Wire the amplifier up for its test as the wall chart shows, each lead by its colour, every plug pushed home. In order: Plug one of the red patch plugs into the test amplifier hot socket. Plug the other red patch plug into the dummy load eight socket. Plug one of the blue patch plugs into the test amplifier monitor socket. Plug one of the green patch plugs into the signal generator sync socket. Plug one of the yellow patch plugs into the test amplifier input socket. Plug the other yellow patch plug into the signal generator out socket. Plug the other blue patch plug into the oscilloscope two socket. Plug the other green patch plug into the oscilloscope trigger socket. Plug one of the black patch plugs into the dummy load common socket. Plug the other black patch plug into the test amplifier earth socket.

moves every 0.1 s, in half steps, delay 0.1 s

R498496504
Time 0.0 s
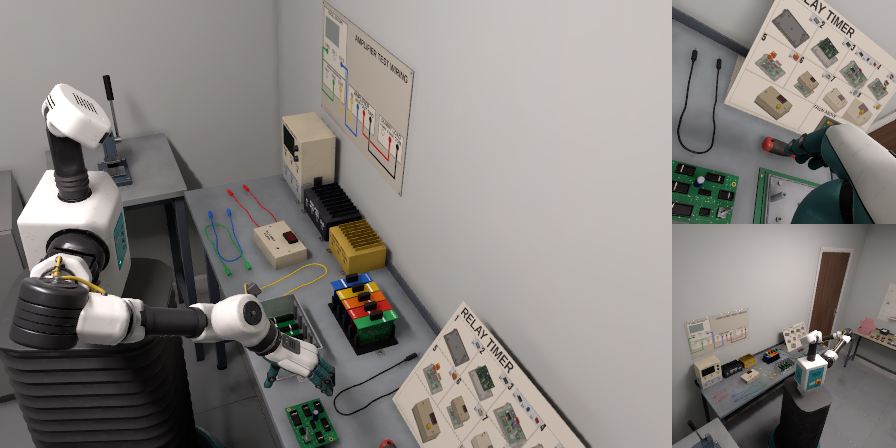C535 R487750466500600500600500505096t515488623i521606624m504606625r487607622l472604602e397669430

R498492504
R498480504e496488498
R499464502e496470500
R499446502e495452502
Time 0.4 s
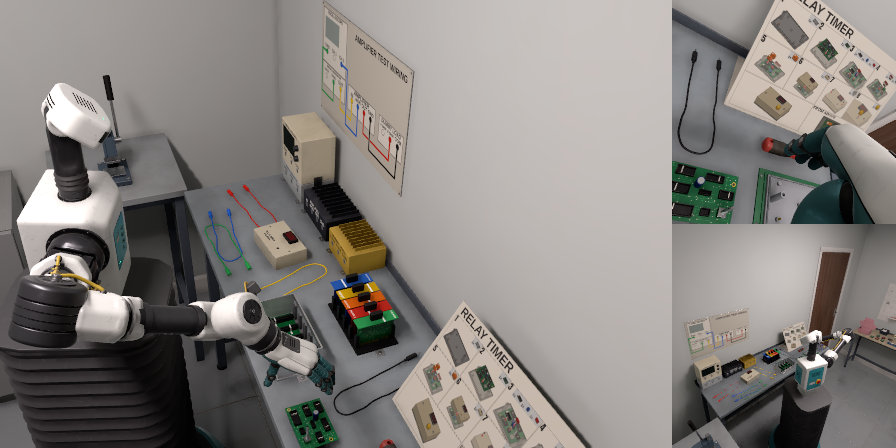C535 R487748466500600500600500505096t515488623i521606624m504606625r487607622l472604602e396668430

R498442504e496448503
R498448504e498450504
R499456502e500458500
R499460502e501460498
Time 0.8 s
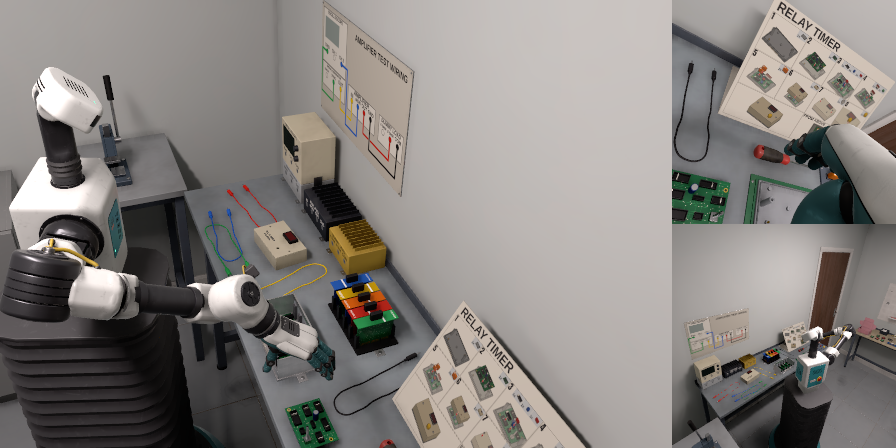C535 R487738466500600500600500505096t515488623i521606624m504606625r487607622l472604602e396657432

R501458503e501458498
R501456503e501458498
R501454503e501458498
R498456504e499460497
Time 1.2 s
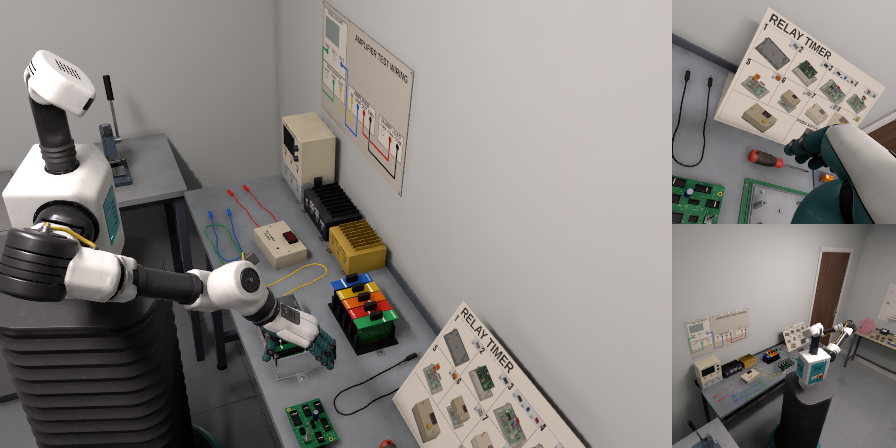C535 R487730466500600500600500505096t515488623i521606624m504606625r487607622l472604602e396648432

R498458504e502462496
R499462502e503464495
R501468503e504468493
R501482503
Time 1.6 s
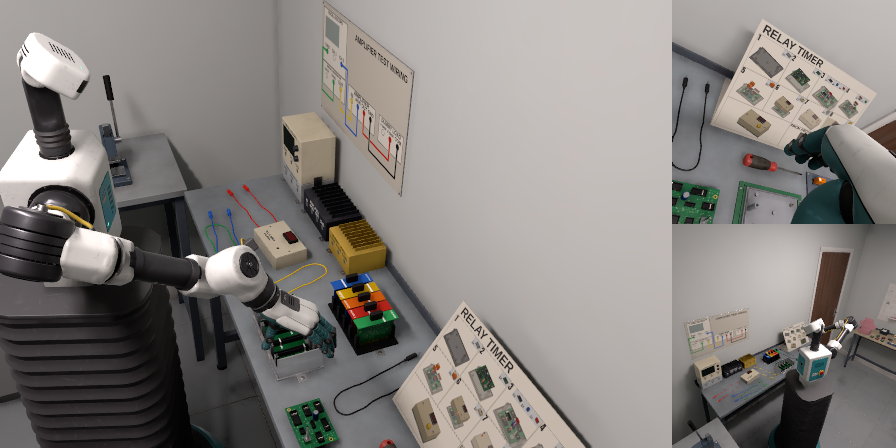C535 R487722466500600500600500505096t515488623i521606624m504606625r487607622l472604602e396639433

hold
hold
hold
hold
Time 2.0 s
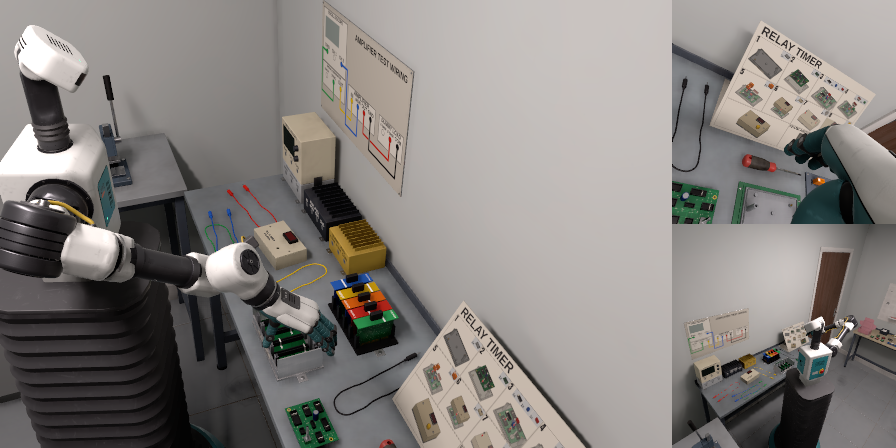C535 R487721466500600500600500505096t515488623i521606624m504606625r487607622l472604602e397637433

R498494504
Rm500499500
Ri498500500m500488501r500494501l500499500
Ri496500500m500457488r500467498l502482507
Ri495500500m502442464r502438474l505451500
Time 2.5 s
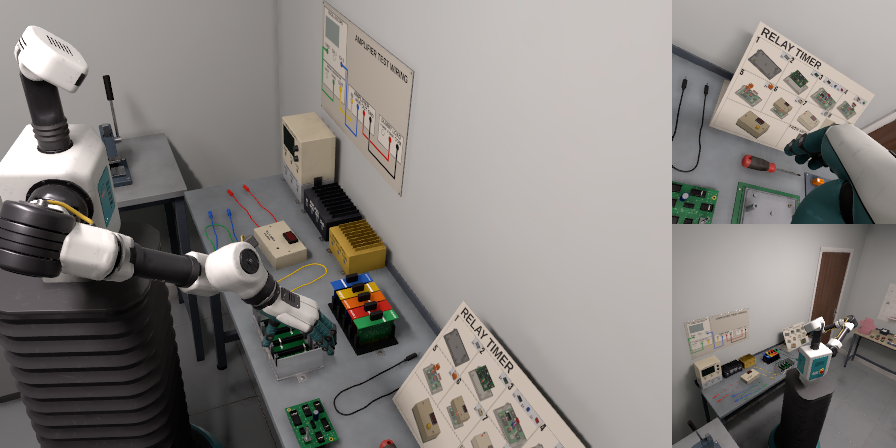C535 R487721466500600500600500505096t515488623i521606624m504603626r487606622l472604602e397637433

Rm502456455r502445453l507438474
Ri498500500m502480465r503469452l505456455
Rr501493472l503484459
Rm500498493r500499491l500499480
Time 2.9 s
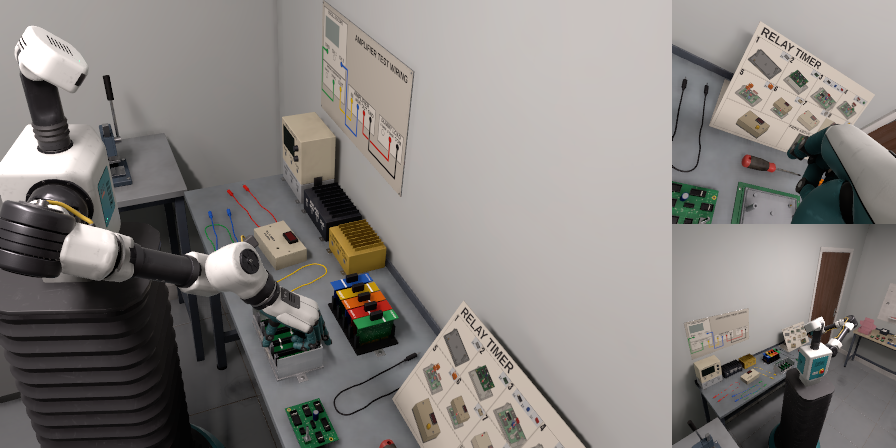C535 R487721466500600500600500505072t515488623i516604624m506545582r490541579l478539581e397637433

Rm500500496r500500498
Rr500500498l500501497
R501494498l501501499
R505492491500502496500r500500498
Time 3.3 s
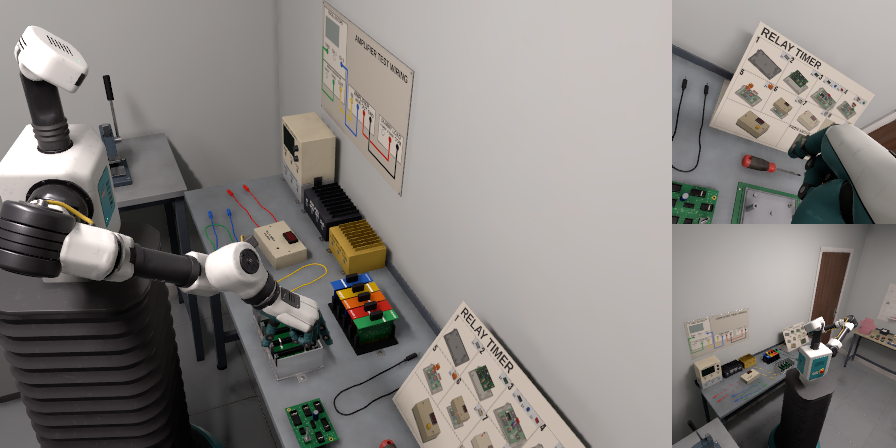C535 R487721466500600500600500505072t515488623i516605624m506544575r490539570l478538561e397637433

R512486482499504493500r500500498
R516484470500506488500
R519480460499508486500
R521480450500510484500r500501499
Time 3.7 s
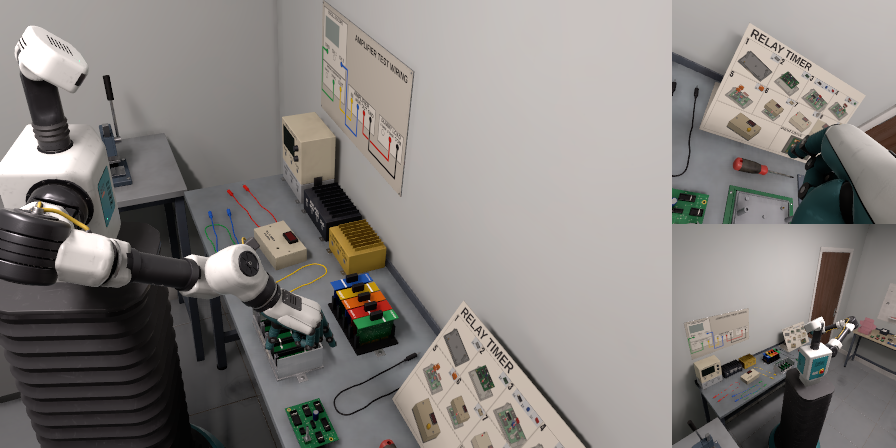C535 R490719462504600500600496503072t515488623i516605624m506544575r490539567l479539560e395639430

R524478440498514483500
R524478431499516481500
R524480424500518479500
R520486418500520479500
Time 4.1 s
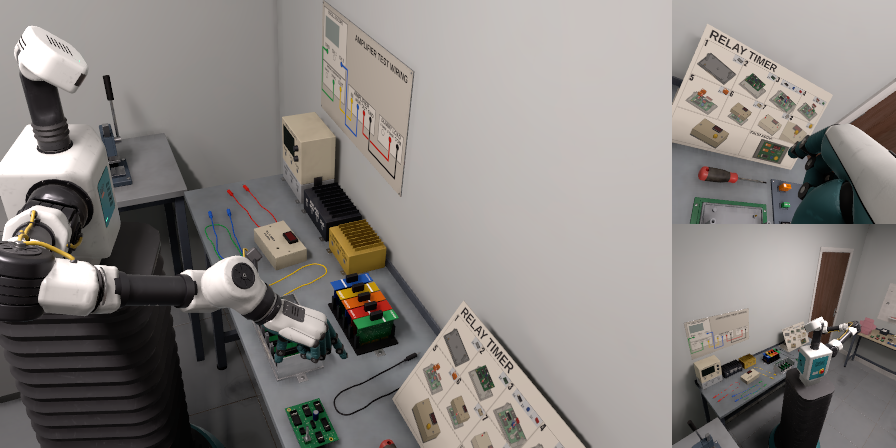C535 R494716451515599499599485495072t515488623i516605624m506544575r490540566l479539560e390650423

R516492413499522481500
R511500410499526481500
R506510410500528484500
R503520412502528485500
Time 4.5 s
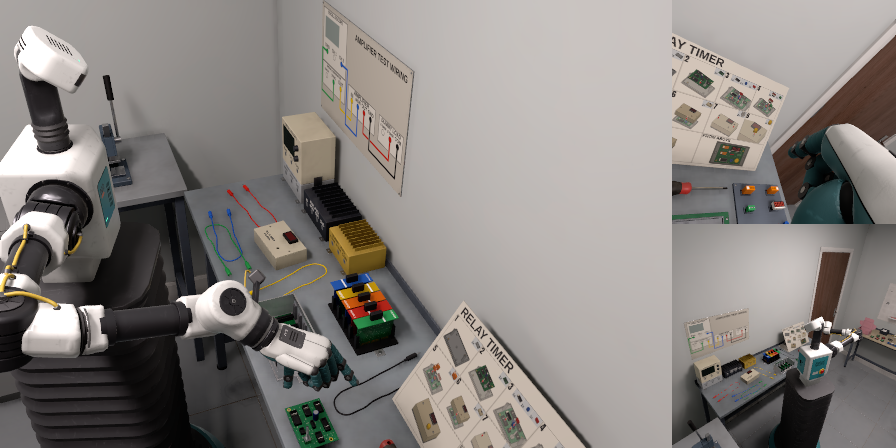C535 R498714434527596496594472481072t515488623i516606624m506544575r490540566l479539560e384667417

R500528418500528488500
R496536425501528489500
R492544432502528492500
R491550442503526495500e496604516
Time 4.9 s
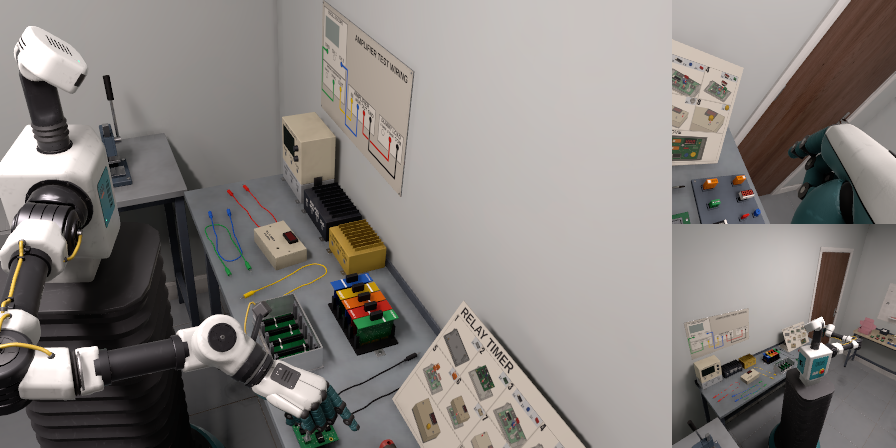C535 R499720417534594491586465464072t515488623i515606624m506544575r490540566l479539560e381687415

R490552451502524496500
R491552463503522499500
R490550472504520500500
R492544482504516502500
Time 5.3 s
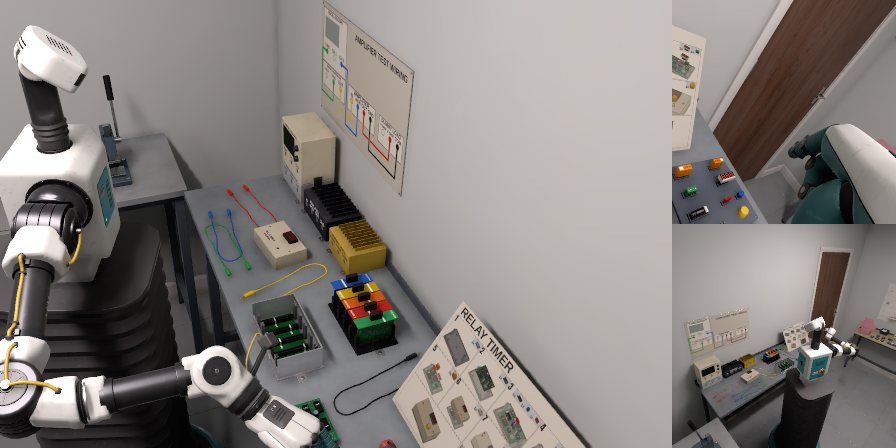C535 R497729407535593488579464451072t515488623i515606624m506544575r490540566l479539560e380706419

R492538486502514501500
R495530493502510501500
R496522495502508501500
R497512501
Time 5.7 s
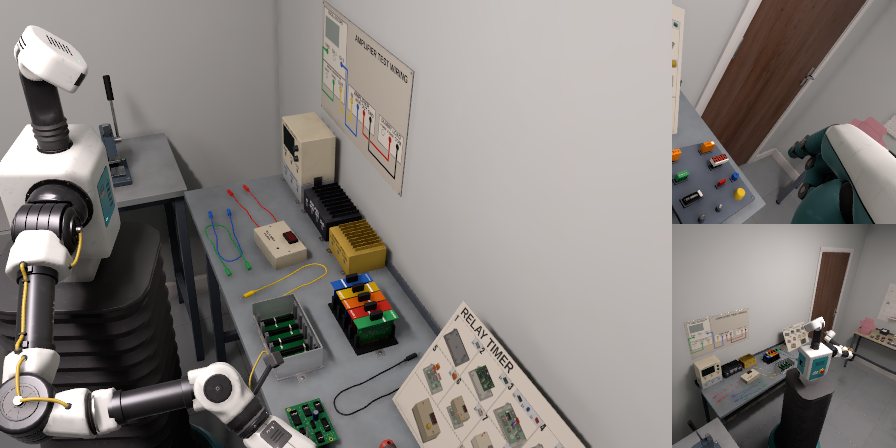C535 R495738403533594487573466441072t515488623i515606624m506544575r490540566l479539560e381716423

hold
R499498502
hold
hold
hold
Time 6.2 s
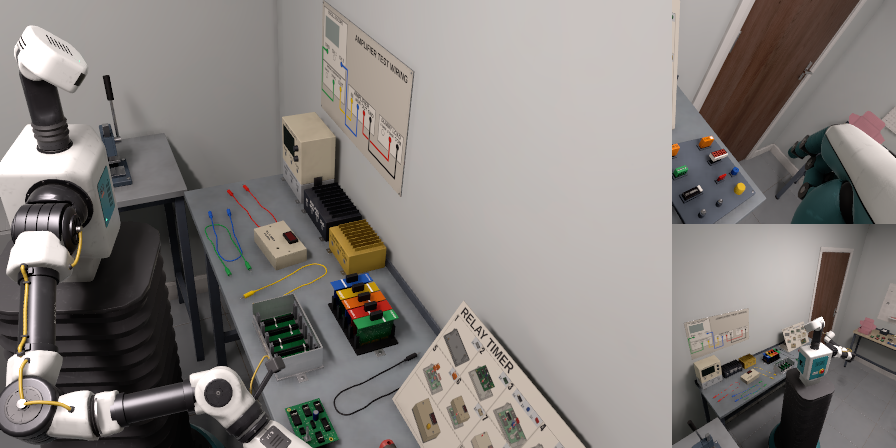C535 R495740402532594487572466440072t515488623i515606624m506544575r490540566l479539560e381718424

hold
R500494504
R499492506
hold
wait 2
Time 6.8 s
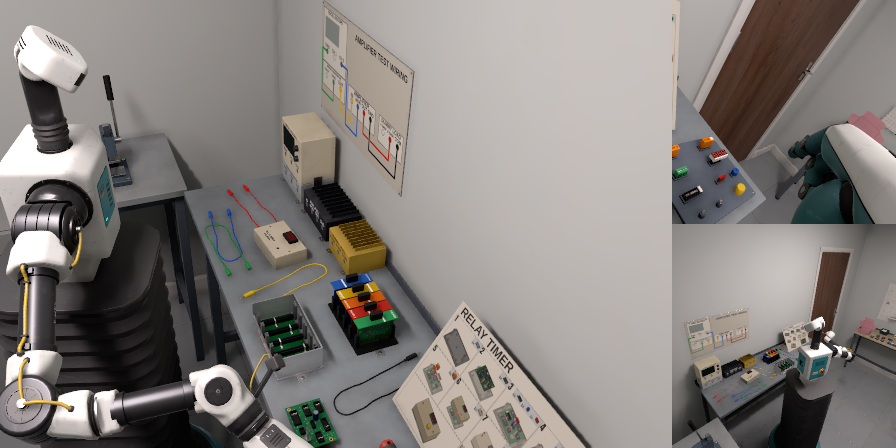C535 R495740403532594487572466440072t515488623i515606624m506544575r490540566l479539560e381718424

R499500506t500504501i500496501
R498504512501502503500t500512501i500489501
R495508522i500488501
R493512530501502503500t500511499i500486495
R490516535500502504500t500510494i500487488
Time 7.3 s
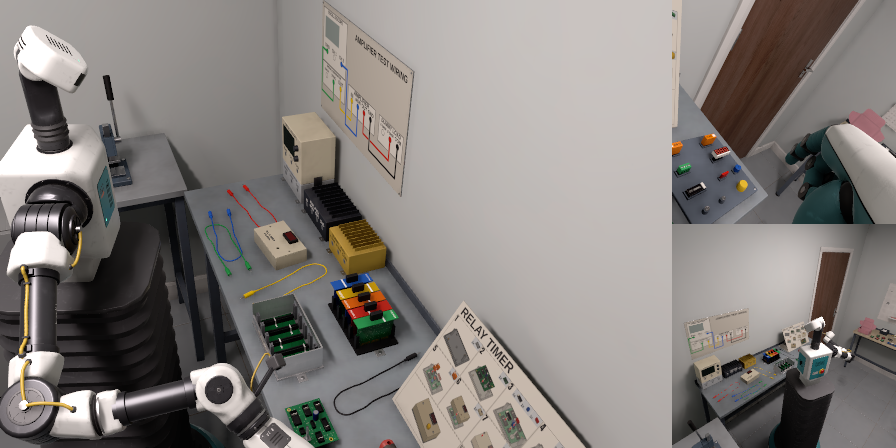C535 R495741404531594487572467439060t515496624i516597625m506544575r490540566l479539560e382720425

R489518537502504505500t500513487i500487483
R488518539502504505500t501512484i501490487
R489518537502502505500t501510488i501490494
R489518537502502505500t501512494i501490499
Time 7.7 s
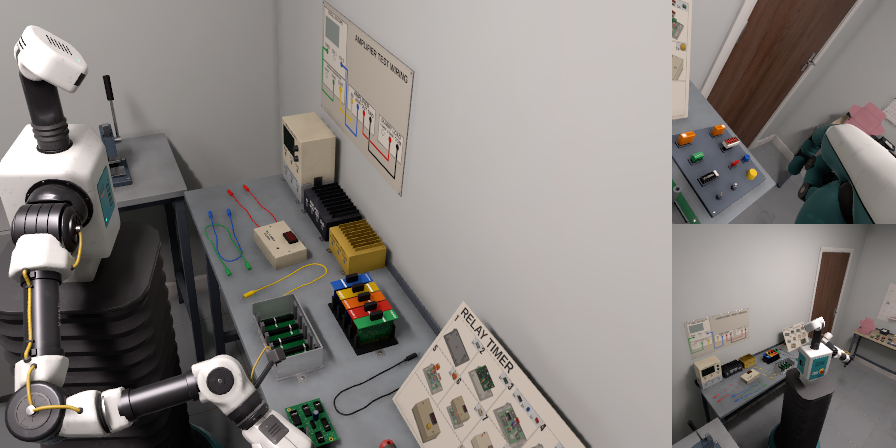C535 R492745411528595487572470437032t516513613i516577609m506544575r490540566l479539560e382726429

R487516536502502505500i501495500
R486516538502504505500t501509499i501495500
R485516540501504507500t500499499i501497499m500500499r500500499l500500499
R488516539502504505500t500505497i501490496m500500497r500500497l500500498
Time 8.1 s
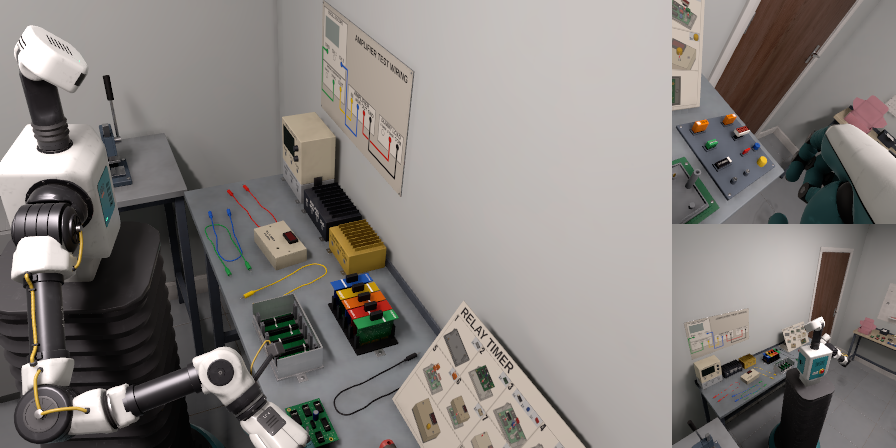C535 R490748417525596487572473436018t517524607i517569608m506544575r490540566l479539560e383732433

R488514534502502505500t500501500i500499500m501500500r501500500l500499500
R490510526m500500501r500500501l500500501
R492506518501500503500t500502500i500499500m500500501r500500501l500500501
Rt500500501i499501501m500500501
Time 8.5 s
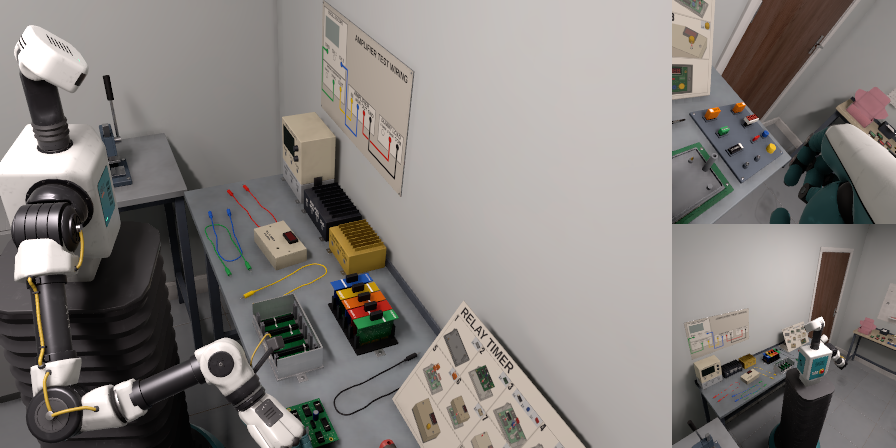C535 R487752424521597488572476434012t517527606i518565607m506543574r490540566l479539560e383739439

hold
hold
Ri500501500
B500501504
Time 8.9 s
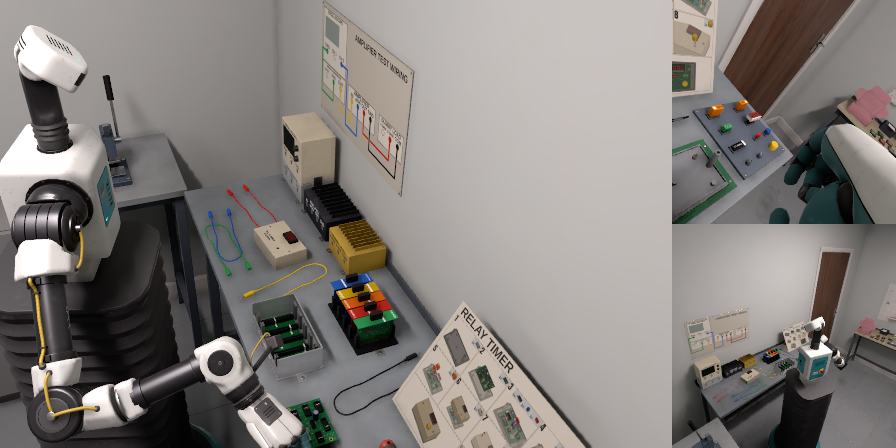C535 R487753425521597488572477434012t517528607i517566608m506543575r490540566l478539560e383739440

B500504510
B501507518
B501510525
B501513532
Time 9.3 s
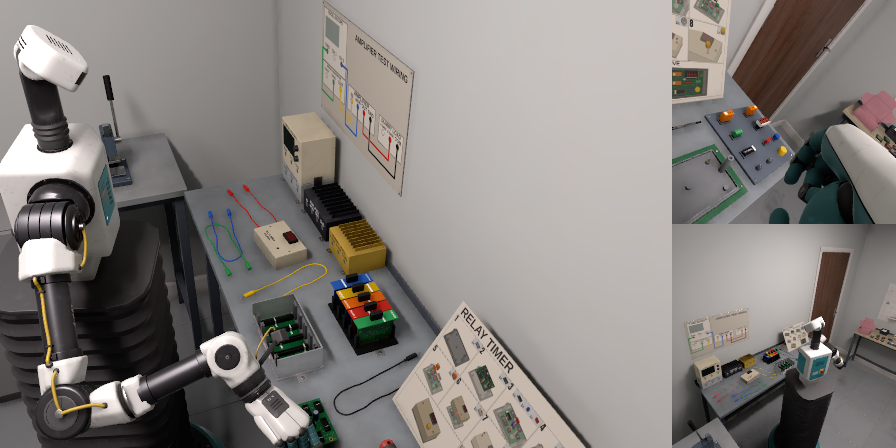C535 R491753431521597489574477437012t517528607i517566608m506543575r490540566l478539560e386739442

B501516540
B501518547
B501520553
B501523558
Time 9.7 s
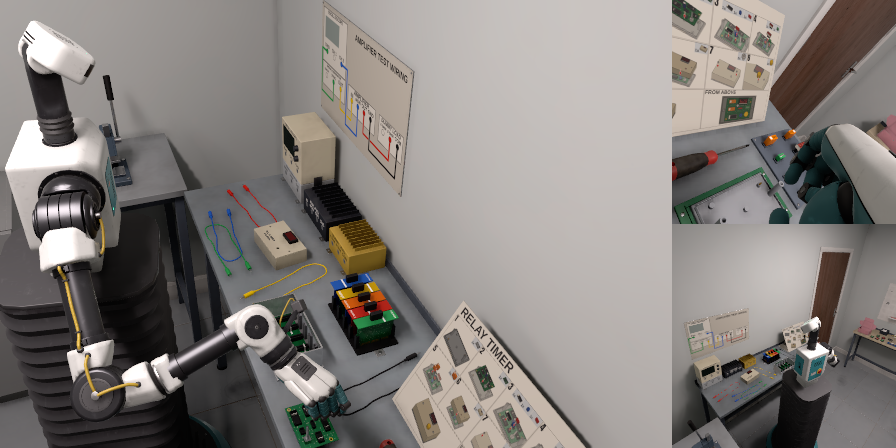C535 R503753454522597492581477446012t517528607i517566608m506543575r490540566l478539560e397739451

B501526564
B501527569
B501529574
B501530578
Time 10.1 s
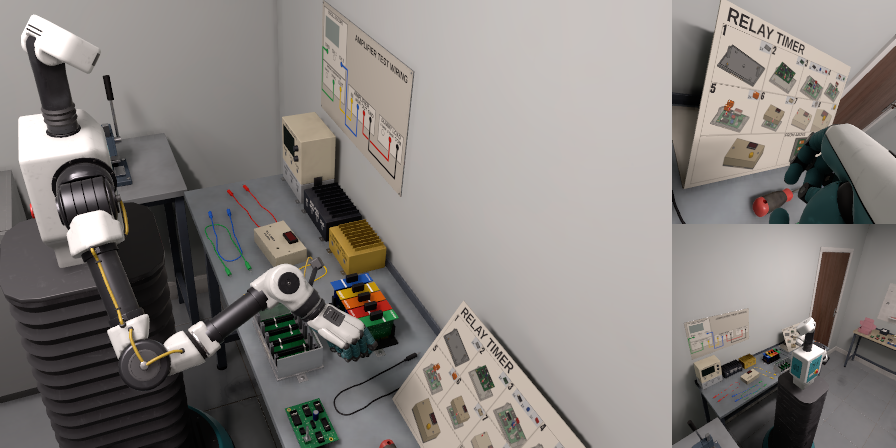C535 R517753492523597496590477462012t517528607i517566608m506543575r490540566l478539560e413739469

B501532581
B501533584
B501534585
B501534587
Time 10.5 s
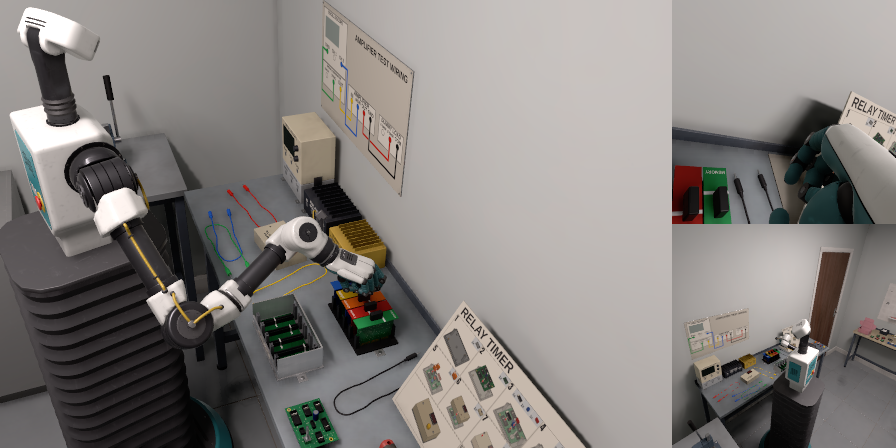C535 R524753543523597501596477485012t517528607i517566608m506543575r490540566l478539560e427739495

B501534589
B501534588
B501534587
B501533585
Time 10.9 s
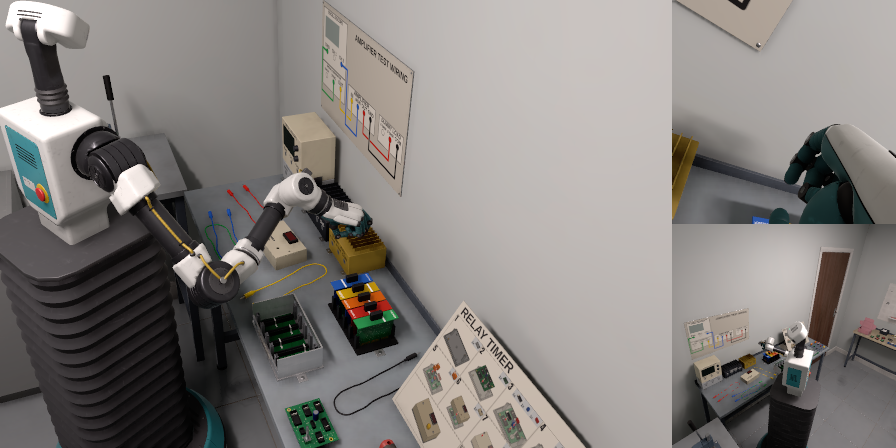C535 R517753598522597507597477510012t517528607i517566608m506543575r490540566l478539560e436739527

B501533583
B501532581
B501531579
B501529575
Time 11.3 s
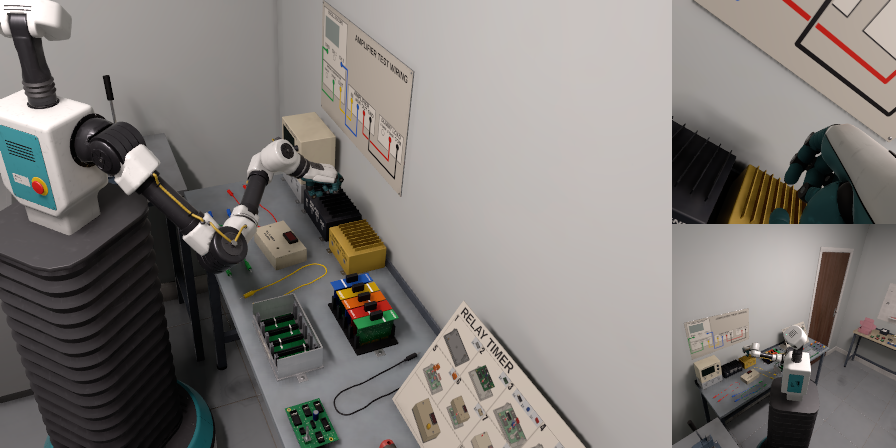C535 R498753647520597512592477532012t517528607i517566608m506543575r490540566l478539560e437739558

B501527570
B501526565
B501523559
B501521554
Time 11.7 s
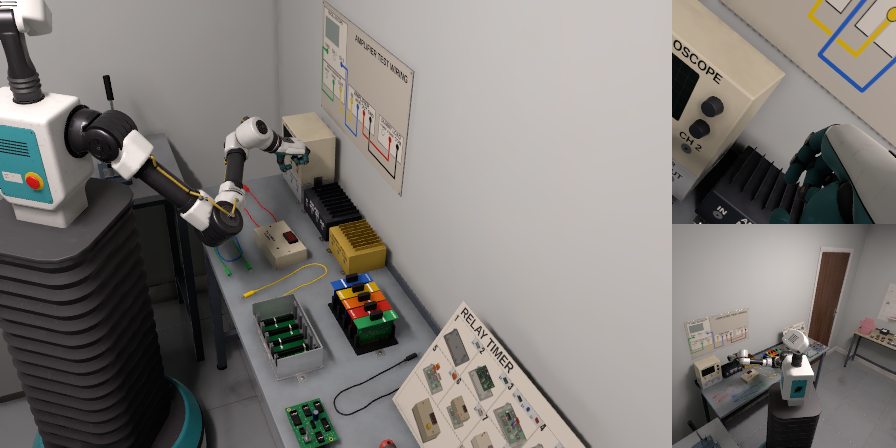C535 R474753682517597516583477550012t517528607i517566608m506543575r490540566l478539560e432739585

B501518548
B501516541
B501514534
B501511527
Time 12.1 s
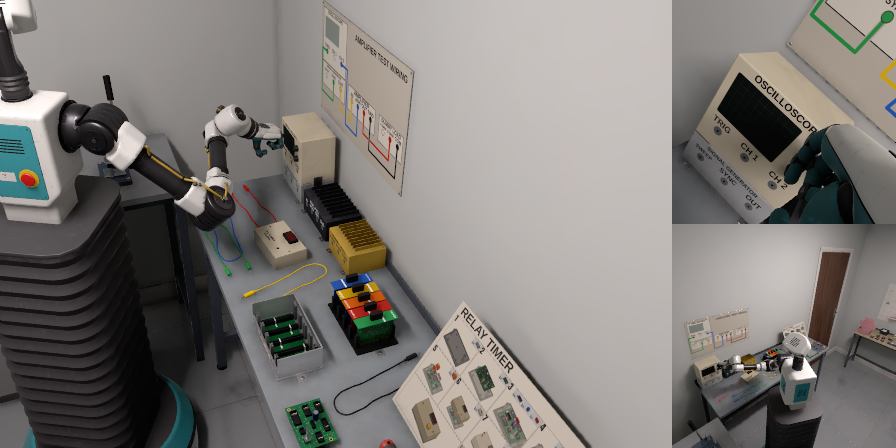C535 R455753703515597518576477561012t517528607i517566608m506543575r490540566l478539560e425739602

B500508519
B500504512
hold
hold
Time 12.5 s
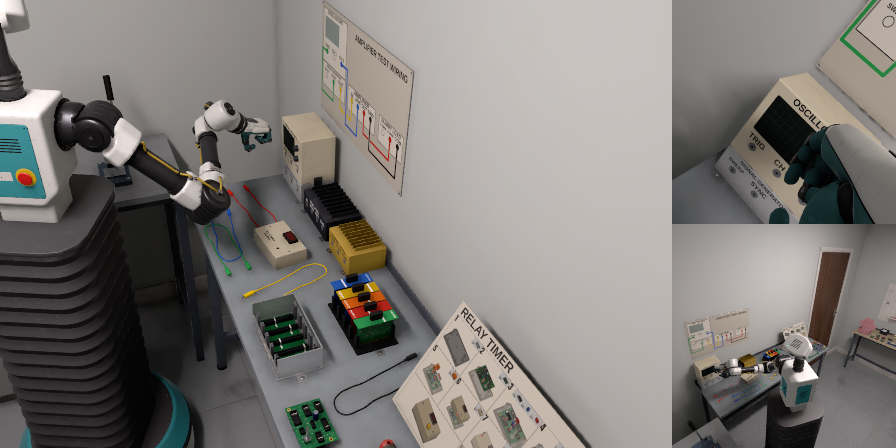C535 R446752710514597519573477565012t517528607i517566608m506543575r490540566l478539560e421739609

hold
hold
hold
hold
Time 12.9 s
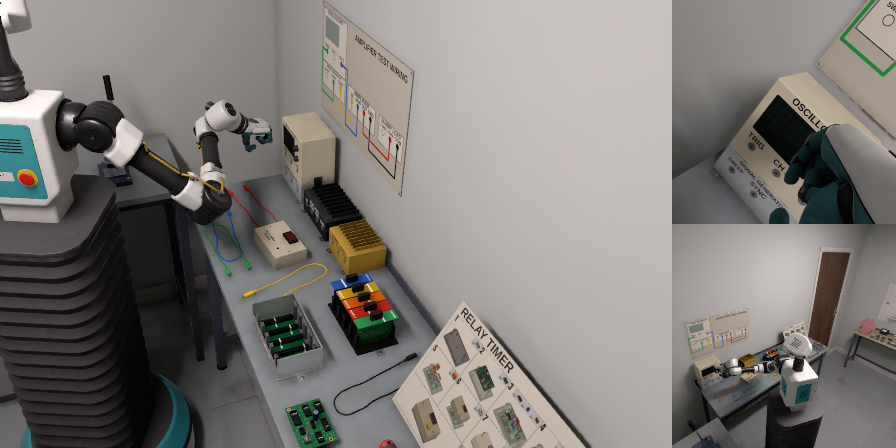C535 R447753710514597519573477564012t517528607i517566608m506543575r490540566l478539560e421739609

hold
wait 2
E493501
E474503
E446505
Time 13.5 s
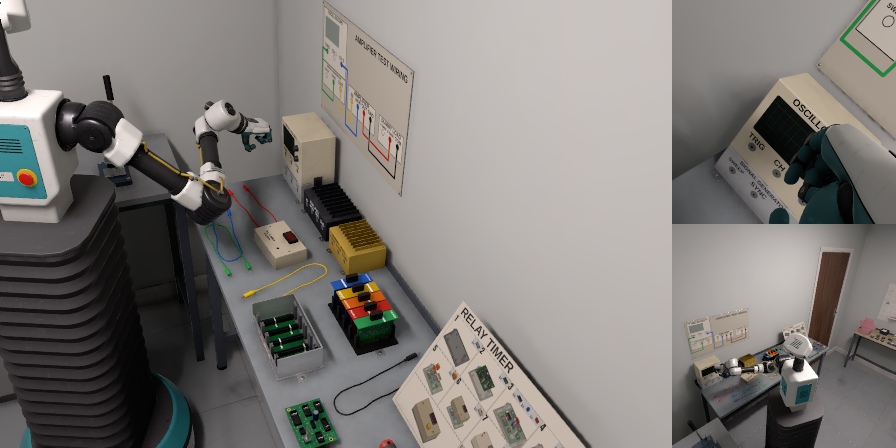C535 R447753710514597519573477564012t517528607i517566608m506543575r490540566l478539560e421739609

E415508
E385511
E361514
E343516
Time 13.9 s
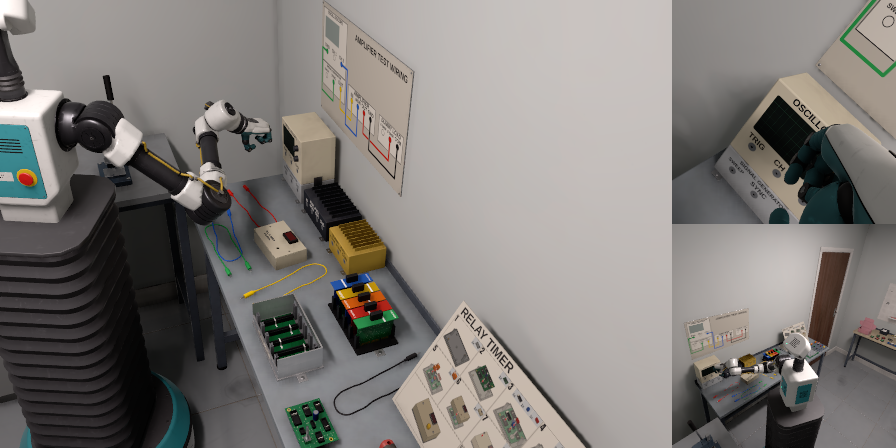C535 R447753710514597519573477564012t517528607i517566608m506543575r490540566l478539560e421739609

E335517
E333517
E340516
E355514
